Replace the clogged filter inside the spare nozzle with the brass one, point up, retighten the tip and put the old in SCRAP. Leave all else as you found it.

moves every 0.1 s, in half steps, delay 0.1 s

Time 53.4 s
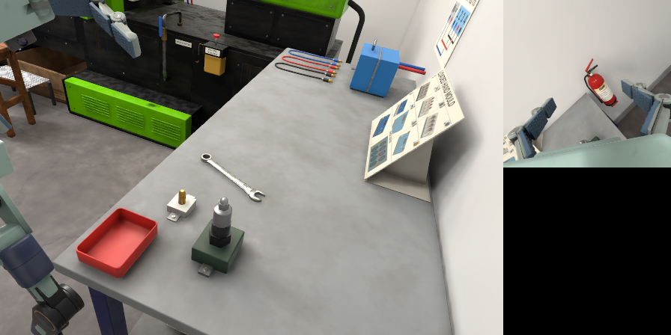C537 R459538327576529442435534432138e327482354

hold
R504498498506504496500
R510496498516510489500
R516494497527518483500
R522492495535524477500
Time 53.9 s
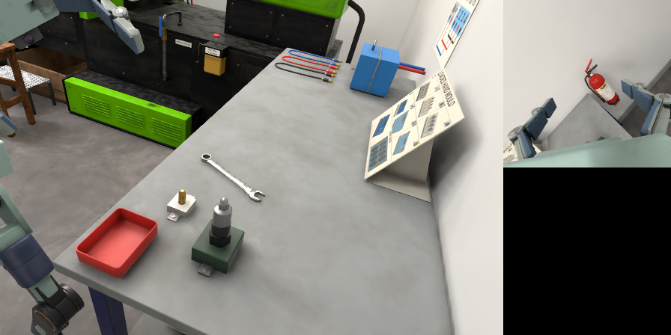C537 R460537326575530441434543438138e328481354

R524494495539526471500
R524496495541528469500
R524498497541528471500
R526500497539528471500
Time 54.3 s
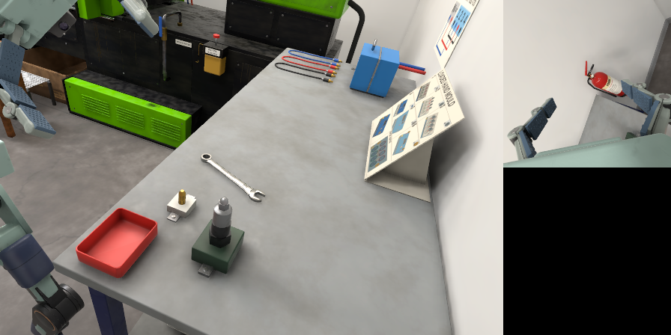C537 R465536325569533435437571469138e337479356

R526504499539528471500
R524506501539530469500
R524508501539530469500
R524510503539530469500
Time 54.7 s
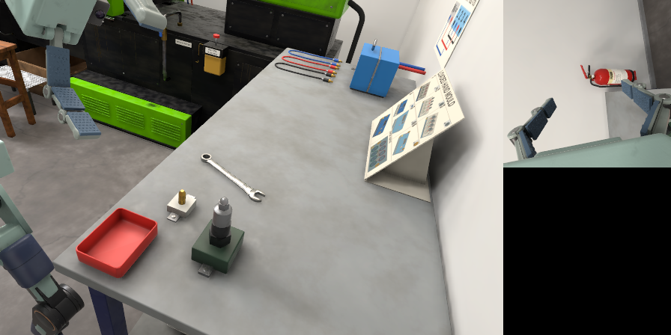C537 R471537325562538431453588506138e346478359

R524512503537530471500
R524514505537530471500
R524518505537530471500
R522520507537532471500
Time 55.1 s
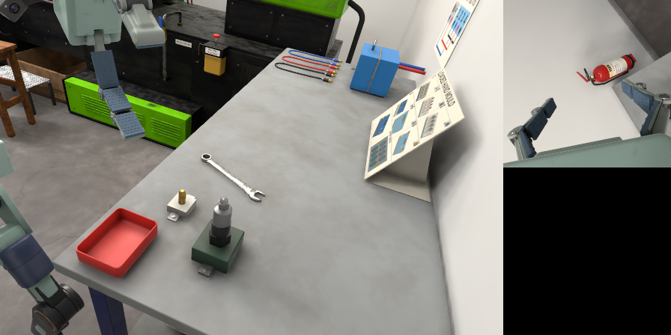C537 R476540326555545430479589541138e356478361

R522522509535534471500
R524524509535534471500
R524526509535534471500
R522526511535534473500
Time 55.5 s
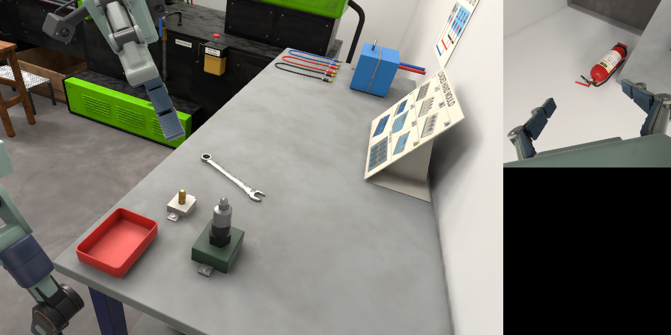C537 R481545327547553430512575565138e365478363

R520528513535536473500
R520530513535538473500
R520532513533538475500
R520532513533538475500
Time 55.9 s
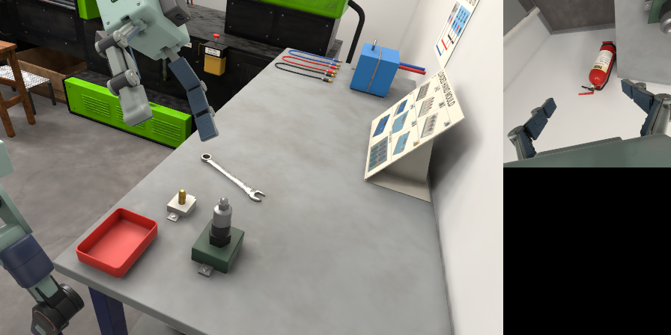C537 R486551330540563433545551574138e374480365

R519532515533540475500
R519534517533540475500
R519536519531540477500
R517534519531542479500
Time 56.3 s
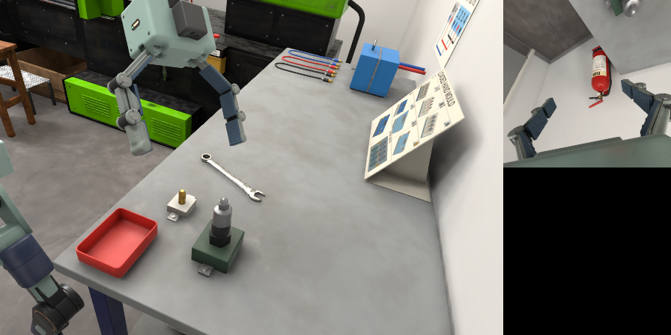C537 R490559334532572438574522564138e383483366

R515536519531544481500
R515536521531544481500
R517536523529544481500e534518511
R515536523529546483500
